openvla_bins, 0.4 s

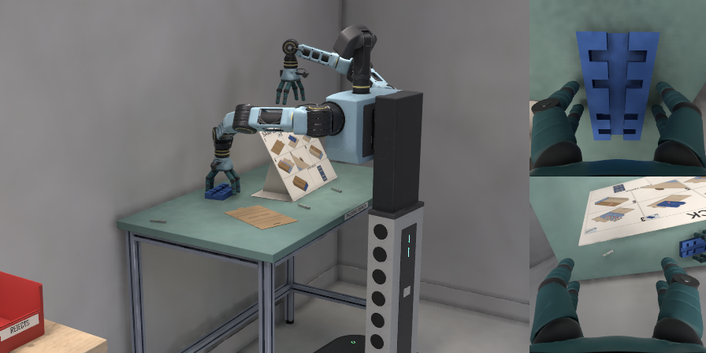R 110 -327 3183, 1 97 25, -64 20 -74, 112, tips 19 -66 131, 19 66 131, -19 66 131, -19 -66 131. L -168 50 2996, 0 97 25, -92 -10 38, 102, tips 19 59 131, 19 -59 131, -19 -59 131, -19 59 131. Base. Camera 1684, -1 -97 -25

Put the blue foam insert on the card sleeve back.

128 128 128 128 128 128 255 128 128 128 128 128 128 128 128 128 128 128 128 128 128 128 129 128 128 200 128 118 128 128 138 128 128 138 128 128 118 128 128 128 128
